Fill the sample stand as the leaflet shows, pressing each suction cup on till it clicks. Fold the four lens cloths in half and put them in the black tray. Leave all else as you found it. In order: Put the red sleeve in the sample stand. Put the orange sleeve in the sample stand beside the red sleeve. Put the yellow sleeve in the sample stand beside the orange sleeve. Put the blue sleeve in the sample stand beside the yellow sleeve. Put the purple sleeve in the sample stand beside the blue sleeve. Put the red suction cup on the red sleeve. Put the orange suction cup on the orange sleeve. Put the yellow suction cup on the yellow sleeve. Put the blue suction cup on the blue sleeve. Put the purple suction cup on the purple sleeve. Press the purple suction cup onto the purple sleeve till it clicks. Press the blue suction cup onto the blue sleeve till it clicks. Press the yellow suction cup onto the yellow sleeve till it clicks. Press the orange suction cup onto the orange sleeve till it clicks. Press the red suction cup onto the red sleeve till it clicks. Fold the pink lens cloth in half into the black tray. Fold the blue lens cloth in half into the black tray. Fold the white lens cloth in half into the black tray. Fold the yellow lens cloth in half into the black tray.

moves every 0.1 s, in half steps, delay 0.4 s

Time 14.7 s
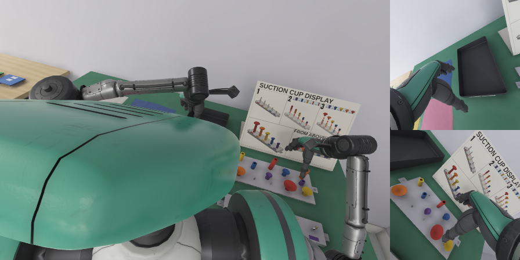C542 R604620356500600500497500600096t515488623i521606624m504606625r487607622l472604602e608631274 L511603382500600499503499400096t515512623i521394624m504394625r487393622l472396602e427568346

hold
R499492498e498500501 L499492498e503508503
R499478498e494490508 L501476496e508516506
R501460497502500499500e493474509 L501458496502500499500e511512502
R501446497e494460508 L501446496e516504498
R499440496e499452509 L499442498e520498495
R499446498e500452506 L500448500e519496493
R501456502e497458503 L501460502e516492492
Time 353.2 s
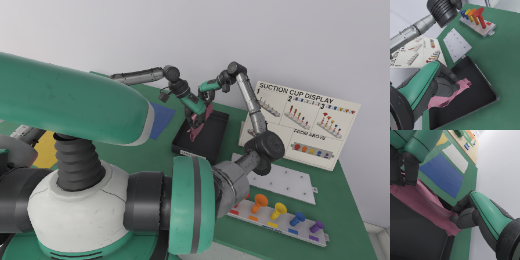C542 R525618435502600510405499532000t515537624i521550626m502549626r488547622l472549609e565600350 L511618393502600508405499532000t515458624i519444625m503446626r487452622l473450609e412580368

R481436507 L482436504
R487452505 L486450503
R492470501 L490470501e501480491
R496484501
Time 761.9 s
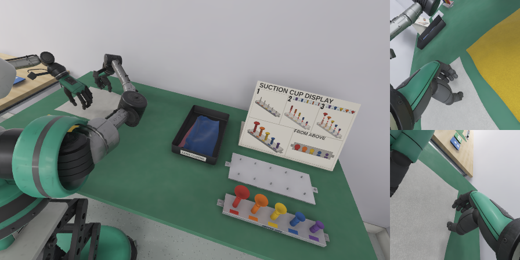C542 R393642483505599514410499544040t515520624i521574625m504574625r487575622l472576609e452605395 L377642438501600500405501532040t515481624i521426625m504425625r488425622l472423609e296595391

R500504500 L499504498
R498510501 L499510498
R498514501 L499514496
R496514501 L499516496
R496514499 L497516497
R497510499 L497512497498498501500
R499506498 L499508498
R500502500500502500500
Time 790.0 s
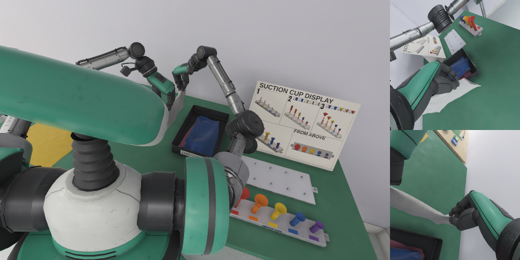C542 R497610449505599514410498545000t514534624i522547624m504544624r487547621l472549609e551594365 L481610403501600499405501531000t516450623i521436625m505455625r488451621l472448610e391580368

R538514482 L539518484
R542510485 L540512486e527496503
R542508485 L542508485
R540506488 L542506485502500499500
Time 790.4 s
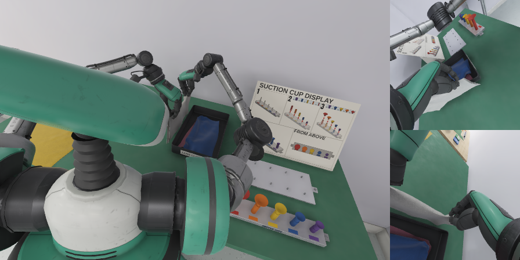C542 R504615445504599514410498544000t514534624i522547624m504544624r487547621l472549609e558598361 L489615399500600499405500530000t516450623i521436625m505455625r488451621l472448610e395581369

R538506489 L540506486
R538506489 L538506487
R538508487 L538508489
R536508487 L537508489
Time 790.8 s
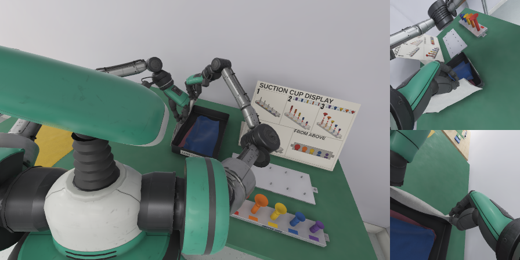C542 R512618442504599514410498544000t514534624i522547624m504544624r487547621l472549609e564600357 L497617396500600499405500530000t516450623i521436625m505455625r488451621l472448610e400581370

R534508488e521496480 L536510487
R532510489 L534510488
R531512491 L533512491
R531514491 L530514489e525498498
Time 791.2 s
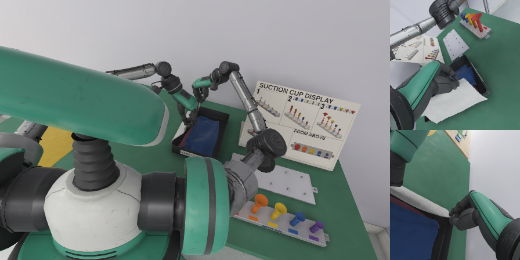C542 R520619439504599514410498544000t514534624i522547624m504544624r487547621l472549609e568601353 L505619393500600500405500530000t516450623i521436625m505455625r488451621l472448610e407582370

R528516490 L528516490
R526516491 L526514491
R523518492 L525518491
R523520494 L523520494
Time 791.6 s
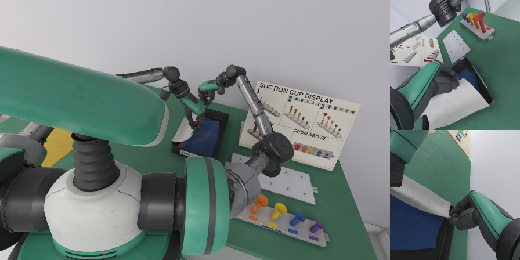C542 R527622437504599514410498544000t514534624i522547624m504544624r487547621l472549609e572601348 L512621391500600500405500530000t516450623i521436625m505455625r488451621l472448610e413583370

R521522493 L521524495
R519524493 L519524493
R519522493 L519522493
R517522494 L519522493
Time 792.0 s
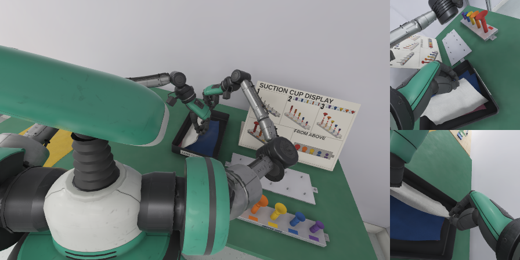C542 R532625436504599514410498544000t514534624i522547625m504544624r487547621l472549609e575602345 L517625389500600500405500530000t516450623i521436625m505455625r488451621l472448610e417583370

R515520495 L515522495
R513520495 L513520495
R513520495 L511520496
R511518496 L511520496
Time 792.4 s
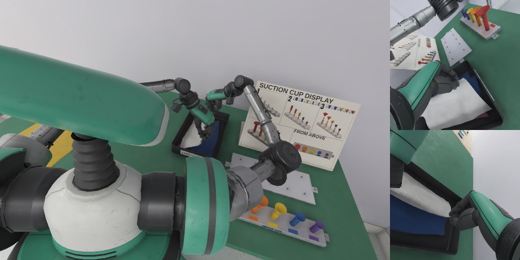C542 R536630434504599514410498544000t514534624i522547625m504544624r487547621l472549609e577603342 L522630388500600500405500530000t516450623i521436625m505455625r488451621l472448610e421586369

R511518496 L511518496
R508514497 L509512497
R506508498 L506508498
hold
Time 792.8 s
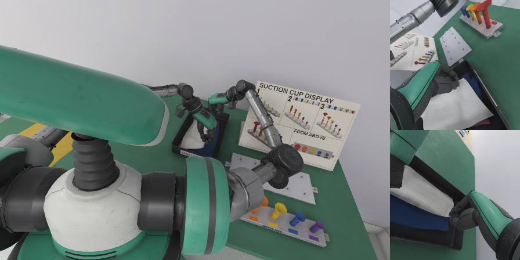C542 R539634433504599514410498544000t514534624i522547625m504544624r487547621l472549609e578605340 L524634387500600500405500530000t516450623i521436625m505455625r488451621l472448610e424588369

hold
hold
hold
hold
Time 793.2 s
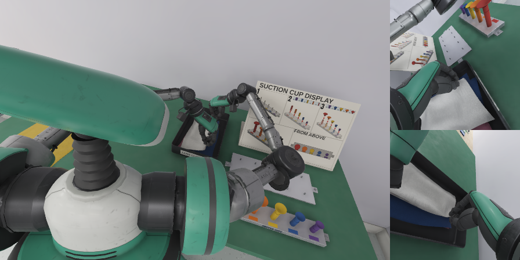C542 R541637433504599514410498544000t514534624i522547625m504544624r487547621l472549609e578605339 L526637387500600500405500530000t516450623i521436625m505455625r488451621l472448610e425590369

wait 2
R499500498 L502502499
R501504497 L502504499
R504508499 L503508497e502496499
R506510498 L505510496
R506510498 L506510498501500502500
R506510498 L506510498
R506510498 L506510498
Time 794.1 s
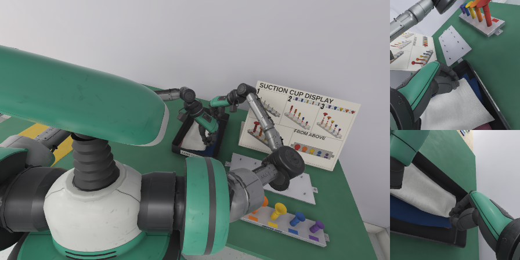C542 R541638433504599514410498544000t514534624i522547625m504544624r487547621l472549609e579605338 L526637387500600500405500530000t516450623i521436625m505455625r488451621l472448610e426590369

R506508498 L503510497
R504506499 L502506499
L502504499
hold
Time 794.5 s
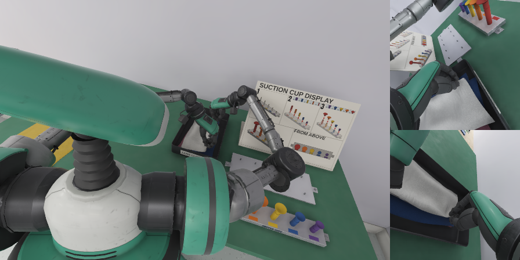C542 R542640432504599514410498544000t514534624i522547625m504544624r487547621l472549609e579606338 L527640386499600500405499530000t516450623i521436625m505455625r488451621l472448610e427590368

R499500498
hold
hold
hold
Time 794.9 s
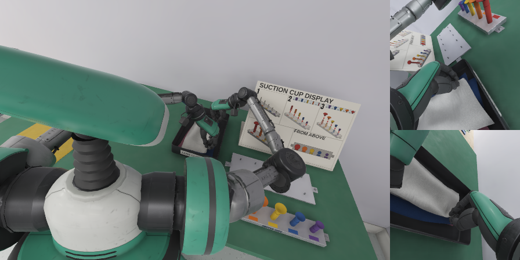C542 R543641432504599514410498544000t514534624i522547625m504544624r487547621l472549609e579606337 L528641386500600500405500530000t516450623i521436625m505455625r488451621l472448610e427591368

Rt502508498i499496498 Lm500503498
Rt502504499i499502500m500506501r500505501l499505501 Lt500495498i500504499m500497500r500495501l500496500
Rt501498500i500513503m500516502r499514501l499511501 Lt499511501i500500499m499486501r500492500l499490500
Rt501493500i500520501m500519501r500516501l500516500 Lt498523501i500497500m500483501r500483500l500483500
Rt501492500i500519501m500513499r501511500 Lt498523501r500487500l500488500
Ri500513499m500509499r501509499 Lt499515500i500497501m500489500r500491500l501492499
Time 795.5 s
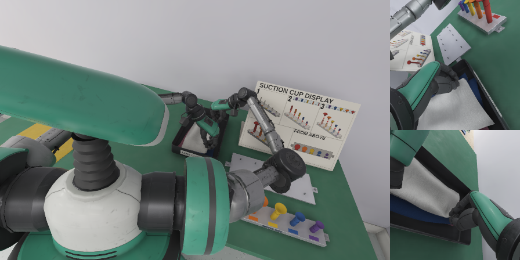C542 R543641432504599514410498544000t514534624i521546624m504544624r487547621l472549609e579606337 L528641386500600500405500530000t516450623i521436625m505454625r488450621l472448610e428591368

Ri500505499m500505500l500506500
hold
Lm500499500
R500498500
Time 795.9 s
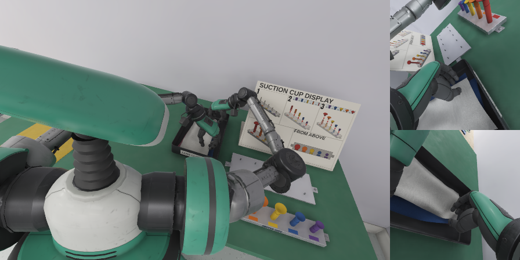C542 R543641432504599514410498544022t515527624i521565626m504563625r488563622l472565609e579606337 L528641386500600500405500530020t515471624i521434625m504438625r488434622l472432610e428591368

R500496500 L499498498
L499496498
R500494500 L500494500
R500492500 L500492500
R500490500 L500490500
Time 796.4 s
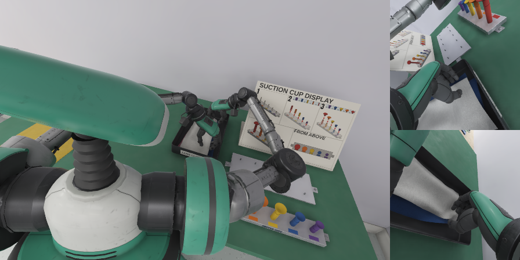C542 R543641432504599514410498544026t515526624i521567625m504567625r488568621l472570609e579606337 L528641386500600500405500530026t515474624i521433625m504432625r487432621l472430609e428591368

R499486498 L499486498
R499482498 L499482498
R499478498 L497478499
R498476501 L496476501
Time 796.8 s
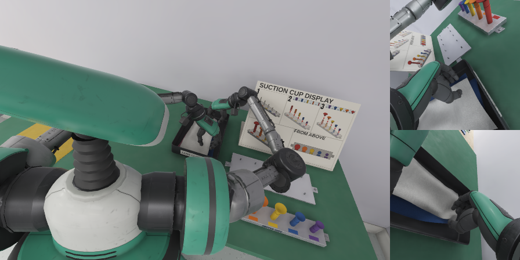C542 R543640432504599514410498544026t515526624i521567625m504567625r488568621l472570609e579606337 L528641386500600500405499530027t515474624i521433625m504432625r487432621l472430609e428591368

R494472502 L494472502
R492470503 L494470502
R494480500 L494478500
hold
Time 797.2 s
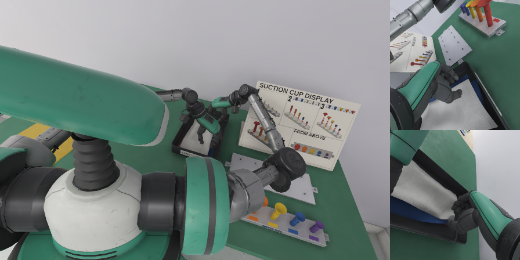C542 R543637432504599514410498544026t515526624i521567625m504567625r488568621l472570609e579605337 L528637386500600500405500530027t515474624i521433625m504432625r487432621l472430609e427589368

hold
R500500500
R500498500t500497500i500503500m500503500r500503500l501503500 Lt500503500i500497500m500497500r500496500l500496500
R496492499502500499500t500493500i500507500m500507500r500507500l501507500 L498494501t500507500i500493500m500493500r500493500l500493500
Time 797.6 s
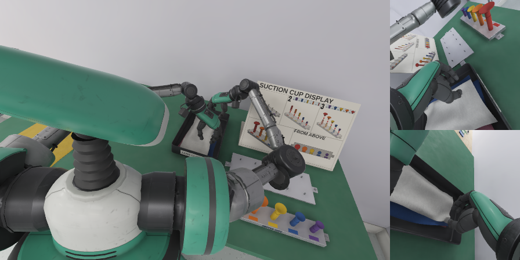C542 R542632432504599514410498544026t515526624i521567625m504567625r488568621l472570609e579604339 L527632386500600500405500530027t515474624i521433625m504432625r487432621l472430609e426587368

R494488500t500494500l500506500 L494488502
R488478502 L489476504
R482470504 L482468504499500498500e482482502
R477466506 L475466507e478480504
